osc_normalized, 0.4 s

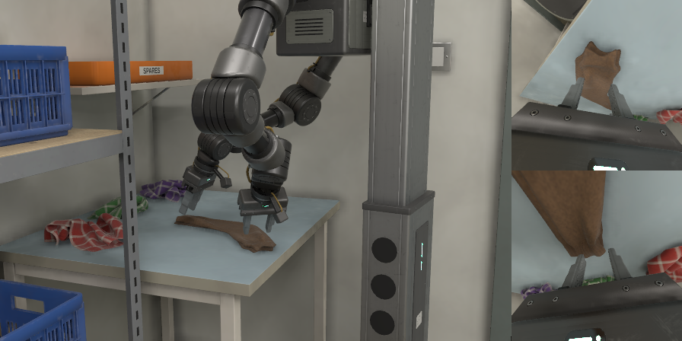R 463 101 829, 43 7 -90, -16 99 0, 42. L 182 185 830, 40 -40 -82, 71 71 0, 46. Base. Camera -557 1397 1236, 51 -84 -18, -85 -52 -1

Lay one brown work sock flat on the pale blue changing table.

[-0.020, -0.174, 0.076, -0.013, 0.052, 0.002, 0.23, -0.037, 0.035, 0.024, 0.014, 0.149, 0.341, 0.09, 0.000, 0.000, 0.000]
